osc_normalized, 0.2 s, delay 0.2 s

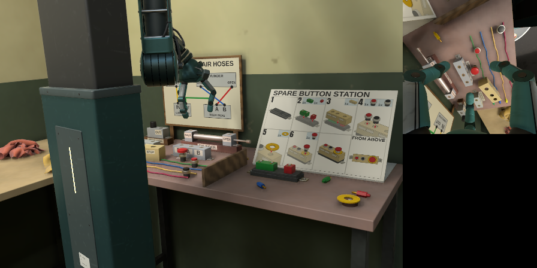R 317 142 185, 9 3 -100, -75 67 -4, 87, tips 0 -52 153, 45 26 152, -45 26 152. Base. Camera -522 -747 366, 68 70 -21, 71 -71 -6

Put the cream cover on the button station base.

[-0.050, 0.279, -0.044, -0.014, 0.027, 0.028, -0.18, 0.000, 0.000, 0.000, 0.000, 0.000, 0.000, 0.000, 0.000, 0.000, 0.000, 0.000, 0.000]
